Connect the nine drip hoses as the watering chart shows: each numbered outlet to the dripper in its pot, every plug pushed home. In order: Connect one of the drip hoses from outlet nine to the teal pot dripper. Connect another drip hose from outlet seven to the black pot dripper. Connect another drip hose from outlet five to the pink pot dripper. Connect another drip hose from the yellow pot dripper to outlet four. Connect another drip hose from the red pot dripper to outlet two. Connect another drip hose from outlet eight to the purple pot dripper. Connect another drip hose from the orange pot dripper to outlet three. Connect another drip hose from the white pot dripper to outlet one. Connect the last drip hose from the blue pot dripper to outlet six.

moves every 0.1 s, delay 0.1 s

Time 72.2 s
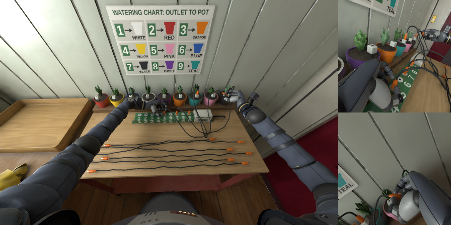C549 R580606378432534565565488575001t517535607i518557609m506545562r490543556l478542551e620601253 L492634366571558460442515420010t519471607i518436608m507456568r490458559l478459554e420603292 E500548

R507500479487495487500t501509495e526452495 L490465498502499504500m500501505l500500503
R507502479487495487500e520457495 L489459495503496508500r500500502l500500502
R507505479487496486500 L488457491504493512500m499500502r500500502
R507507480488496486500 L483465486504492514500r500500502
R506510480488495486500 L476476482504491514500m500500501r500500502l501500501
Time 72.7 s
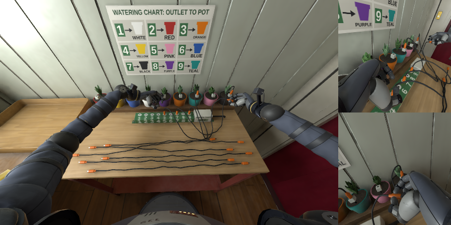C549 R584609366440564548557491582001t517535607i519557609m506545562r490543556l478542551e633577250 L486614363564570468447511416010t518471607i518436608m506457574r490459564l478460558e404594290 E500548

R506513481489495486500t501508496i502492495 L470485480505491514500
R505516481489495486500t500507496i501493496 L465491478505491514500
R506519481489495485500t500505497i500495497m500500501l500499501 L462495477505491513500r500500501l500501501
R506521481490495485500m500500502r500499501l501499501 L461498476505492514500
R506525480490495485500m500499502r500499502l501499502 L460501476504492515500
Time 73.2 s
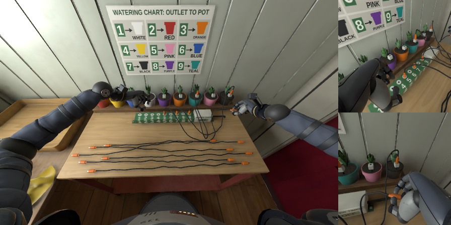C549 R588618354458587527547494588001t517535607i518557609m506545563r490543556l478542551e635569248 L467609352546588486461507408010t518471607i518436608m506457574r490460566l479461560e383582279 E500548

R506528480490495484500m500499502 L460502476504492514500
R505530481491495484500 L459503476504492515500
R505534482492495485500 L459505476504491515500
R505536485493495487500 L459508476503491515500
R504535488495496489500 L460509476502492515500
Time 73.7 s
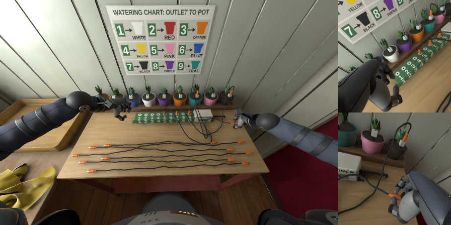C549 R593636343484598509537497593001t517535607i518557609m507544565r490542558l478541553e635571249 L443611339521598500475505403010t518471607i518436608m506457574r490460566l478461560e369573261 E500548

R502528492497498493500 L460511477501492515500
R501520496t501504498i501496498m500500501r500500501 L460513477501492515500
R501511499499500499500t500501499i500499499m500500501r500500501 L461515477501492515500
Rt500499500i500501500m500500499r500500499 L461517477501492515500
Rt500498500i500502500m500500499r500500499 L462519478500492515500
